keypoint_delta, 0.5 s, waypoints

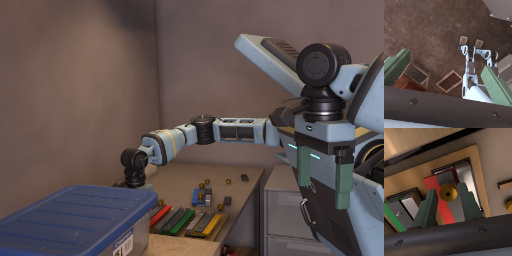R -202 528 1251, 0 100 0, -90 0 43, 33. L 213 224 633, 0 100 -1, -21 1 98, 110. Base. Camera 589, -1 17 98, 100 3 0

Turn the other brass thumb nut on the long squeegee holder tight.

R500501500485501508515501492 L501500499498499503498501503 B500500500
